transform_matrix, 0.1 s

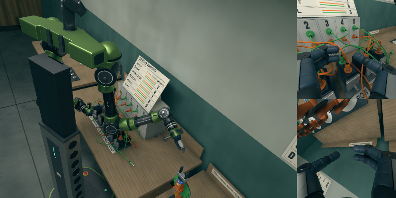R 221 -699 365, 2 -62 -78, 68 58 -45, 29, tips 0 -24 129, 12 23 131, -12 23 130. L 304 32 183, 63 -78 -3, -77 -62 -15, 31, tips 0 25 129, 12 -24 131, -12 -23 130. Base. Camera -674 -961 1359, 69 42 -59, 59 -80 11
right matrix: -0.737 0.675 0.017 0.221 0.522 0.584 -0.622 -0.699 -0.430 -0.450 -0.783 0.365; gripper: 0.029; thumb: 0.000 -0.024 0.129; index: 0.012 0.023 0.131; middle: -0.012 0.023 0.130
left matrix: -0.099 -0.772 0.628 0.304 -0.120 -0.618 -0.777 0.032 0.988 -0.152 -0.031 0.183; gripper: 0.031; thumb: 0.000 0.025 0.129; index: 0.012 -0.024 0.131; middle: -0.012 -0.023 0.130
base: 0.000 0.000 0.000

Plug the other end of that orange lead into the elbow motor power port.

right matrix: -0.737 0.675 0.016 0.221 0.521 0.584 -0.622 -0.698 -0.430 -0.450 -0.783 0.365; thumb: 0.000 -0.023 0.128; index: 0.012 0.022 0.130
left matrix: -0.143 -0.780 0.610 0.313 -0.174 -0.586 -0.791 0.020 0.974 -0.220 -0.052 0.237; thumb: 0.000 0.025 0.130; middle: -0.012 -0.024 0.131
